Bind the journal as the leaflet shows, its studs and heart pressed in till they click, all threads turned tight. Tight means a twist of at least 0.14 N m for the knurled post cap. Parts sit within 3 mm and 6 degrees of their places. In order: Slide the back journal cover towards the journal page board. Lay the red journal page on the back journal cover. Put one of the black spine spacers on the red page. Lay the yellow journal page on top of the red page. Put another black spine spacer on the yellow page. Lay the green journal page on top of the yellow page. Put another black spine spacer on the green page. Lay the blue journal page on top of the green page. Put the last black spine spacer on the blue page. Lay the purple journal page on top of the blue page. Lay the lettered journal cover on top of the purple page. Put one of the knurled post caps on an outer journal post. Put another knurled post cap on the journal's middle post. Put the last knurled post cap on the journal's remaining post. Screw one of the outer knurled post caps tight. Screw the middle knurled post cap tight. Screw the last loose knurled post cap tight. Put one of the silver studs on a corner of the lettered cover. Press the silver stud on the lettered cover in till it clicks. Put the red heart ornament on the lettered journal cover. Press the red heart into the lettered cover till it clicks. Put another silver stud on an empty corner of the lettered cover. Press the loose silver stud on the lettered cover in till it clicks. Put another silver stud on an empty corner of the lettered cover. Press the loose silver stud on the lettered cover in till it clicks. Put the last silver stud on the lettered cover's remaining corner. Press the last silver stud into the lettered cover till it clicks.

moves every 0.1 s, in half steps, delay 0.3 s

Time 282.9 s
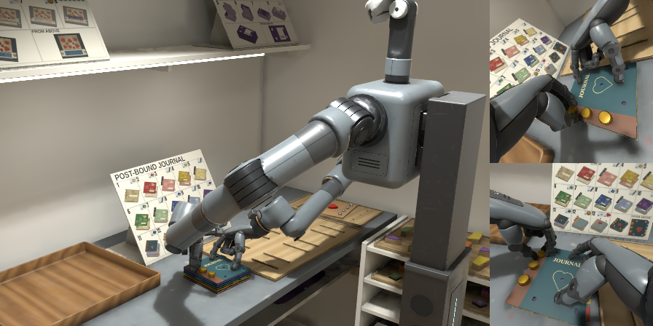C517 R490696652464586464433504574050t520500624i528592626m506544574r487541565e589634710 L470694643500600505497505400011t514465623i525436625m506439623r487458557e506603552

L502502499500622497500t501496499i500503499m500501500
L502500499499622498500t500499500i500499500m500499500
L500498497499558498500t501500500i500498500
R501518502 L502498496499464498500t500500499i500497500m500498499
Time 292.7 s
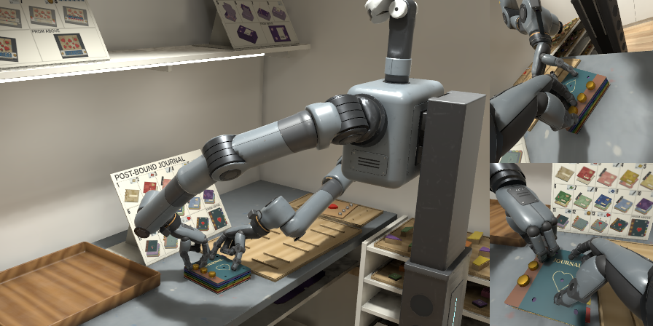C517 R490696653464586463433504574051t520499624i528591626m506544574r487541565e590634710 L470694643504600502405505468015t515469624i525437625m506438623r487459560e491598584

L498502501501378502500t502507500m500493501r500500504
L498504504501378502500t503498501i500504500m500497502r500500506
L497506502501378502500m500498501
L497506500501402502500m500499500r500500503
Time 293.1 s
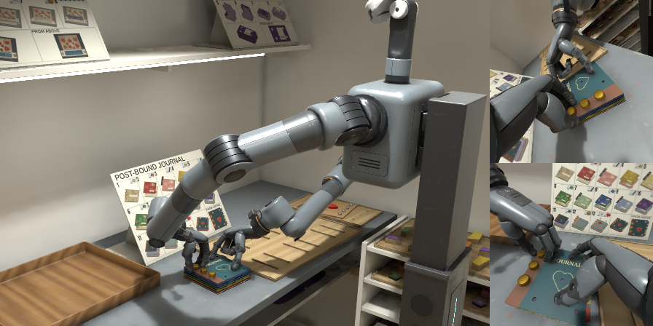C517 R491696652465586463433504574051t520500624i528592625m506544574r487541565e590634710 L471694643502600504457505410023t514472623i525432625m506433623r487459561e496592562

L499506498500488500500t502497499i500500499m500501500
L498506501499572498500t505483495i500506498m500508498r500500499
L496506501499610498500t506471489i499513496m500515495r500500497
L494504499502618499500t506464483i499517494m500517493
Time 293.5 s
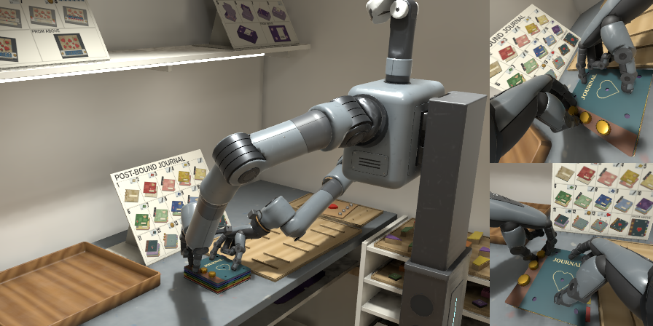C517 R491696652465586463433504574051t520500624i528592625m506544574r487541565e589634710 L471694643498600505527505404022t513471624i525436625m506430624r487459566e500590554

L496504501500618497500t505470486i499515495m500511495r500500497
L497502502499620498500t503479492i499511497m500508497
L497502502499620498500t501494498i500503499m500502499r500500501
L498500504499596498500t500501500i500499500m500499500
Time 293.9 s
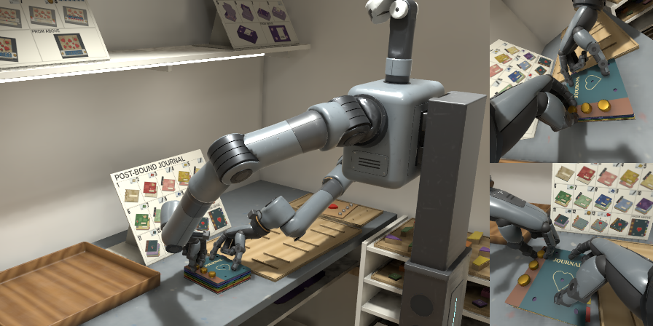C517 R491696652465586463433504574051t520500624i528592625m506544574r487541565e590634710 L471695643502600505451506413010t516464622i525438624m506437623r487459564e494595569

L501500502497512500500t500501500i500498500m500498500
L502500499498428501500t500501500i500497500m500498500
L499500496498388501500t500500499i500497500m500497500
L499500498500378500500t501501499
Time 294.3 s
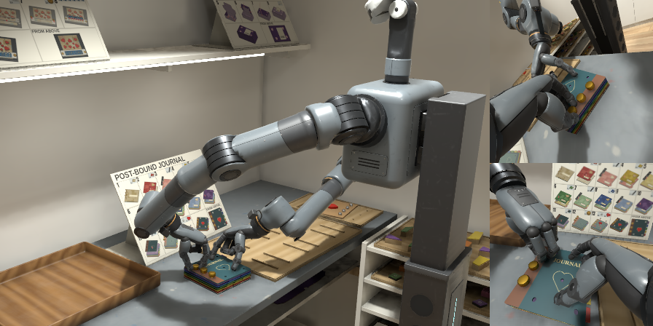C517 R490696652464586463433504574052t520499624i528592626m506544574r487541565e590635710 L470695643505600502405506468015t517468623i525438624m506437623r487459564e491598585

L498502504501378502500
L498504504501378502500t501499501i500501501m500500502r500500502
L497504502501378502500t501499501i500501501m500502502
L497504500501400502500t501503501i500502501
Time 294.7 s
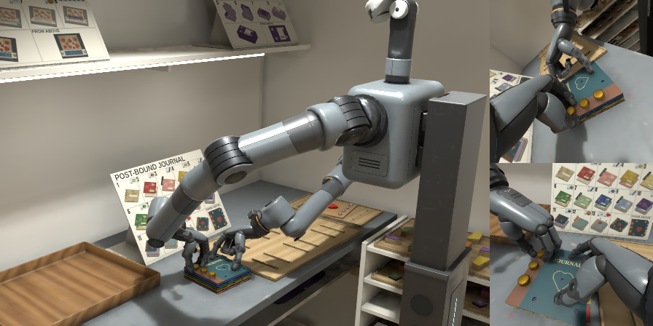C517 R491696652465586463433504574051t520500624i528592625m506544574r487541565e590634710 L471695643503600504457505410018t516469622i525435624m506434623r487459565e496593562

L499506498500486500500i500503500m500505500
L498506501500570500500t504490498i500503499m500503499
L497506500500610500500t504475493i499510497m500508496r500500497
L495506496500618497500t505465485i499514494m500512493
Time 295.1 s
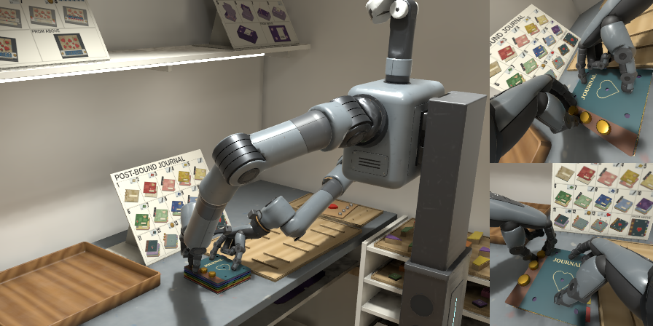C517 R491696652465586463433504574051t520500624i528592625m506544574r487541565e589634710 L471694643499600505528505404021t513473624i525436625m506435625r487459566e500590555

L494504499500620497500t504473489i499512496m500510495r500500497
L496504501499620498500t502484494i499508497m500506497e468522617
L497502502497620500500t500496499i500502499m500502499r500500501
L498500501497598500500t500502500i500499500m500499500r500500502
